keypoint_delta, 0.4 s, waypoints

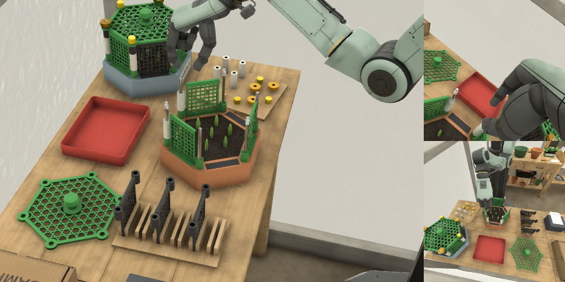R -33 802 1160, -9 99 -10, -99 -8 7, 12, tips 20 34 148, 21 79 150, 8 53 85, -13 50 76. Camera 1038, 2 67 75, 100 -3 0

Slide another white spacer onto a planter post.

R580543635495501493494501523t500500500i500500500m500499504r500499503
